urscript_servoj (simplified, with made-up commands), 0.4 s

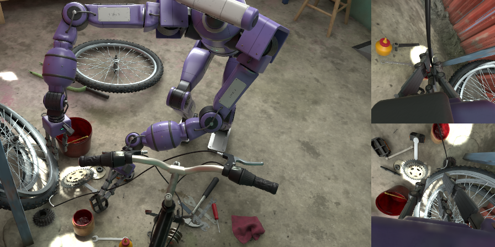R joints 99 96 -92 87 -83 40 -44, 635 -494 327, 13 1 -99, 84 -54 11, 38. L joints 81 0 -58 50 -43 -51 149, 717 -252 247, 87 -18 -46, 27 -60 75, 0. Torso joints 6. Camera 1585 236 1664, -69 -15 -71, -31 95 10
right: servoj([1.7276, 1.6791, -1.6094, 1.5165, -1.4451, 0.6933, -0.7594])
right: rq_move(179)
left: servoj([1.4156, -0.0057, -1.0149, 0.8741, -0.7464, -0.8941, 2.5935])
left: rq_move(255)
set_torso([0.006])

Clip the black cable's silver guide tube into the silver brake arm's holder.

right: servoj([1.7007, 1.5483, -1.6590, 1.3769, -1.5642, 0.7720, -0.6130])
left: servoj([1.3723, 0.0539, -1.0449, 1.1034, -0.6663, -0.8739, 2.5147])
left: rq_move(254)
